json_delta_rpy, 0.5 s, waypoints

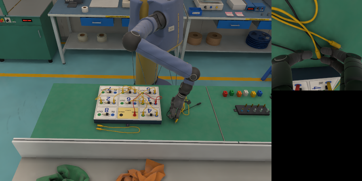R 647 -635 6, -13 -24 -96, 66 -74 10, 22, tips 0 -23 158, 15 20 159, -15 22 160. Base. Camera 1166 -1551 1194, -50 53 -68, 71 70 2

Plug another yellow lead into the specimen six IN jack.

{"arm": {"position": {"x": -1.7, "y": -2.1, "z": -1.2}, "rotation": {"roll": -0.1, "pitch": 0.1, "yaw": -0.4}, "grip": 0.08, "thumb": {"thumb_x": 0.0, "thumb_y": 7.8, "thumb_z": 0.0}, "index": {"index_x": 0.0, "index_y": -6.4, "index_z": 1.3}, "middle": {"middle_x": 0.0, "middle_y": -0.1, "middle_z": 0.1}}, "base": {"forward": 0.0, "left": -0.1, "turn_left": 0.0}}
